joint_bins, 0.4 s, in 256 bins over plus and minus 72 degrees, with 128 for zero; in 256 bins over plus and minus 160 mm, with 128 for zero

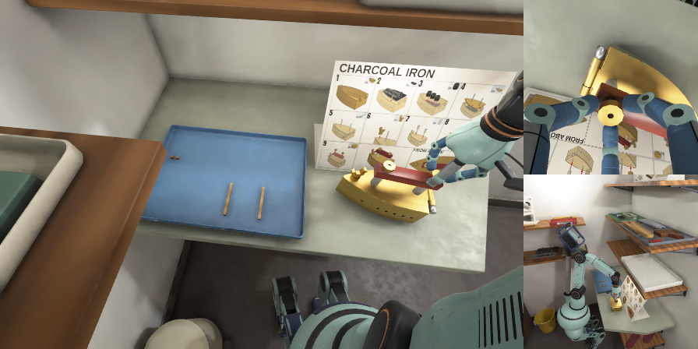R joints 41 -4 120 9 56 -109, 264 -222 161, 0 0 -100, 45 89 0, 30, tips 0 -23 146, 20 12 147, -20 11 146. Torso joints 162. Base. Head -7 59. Camera 48 202 597, 51 -6 -86, -11 -99 0

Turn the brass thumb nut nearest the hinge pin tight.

128 128 128 128 128 45 38 128 131 128 125 126 128 131 127 128 128 128 128 128 128 128
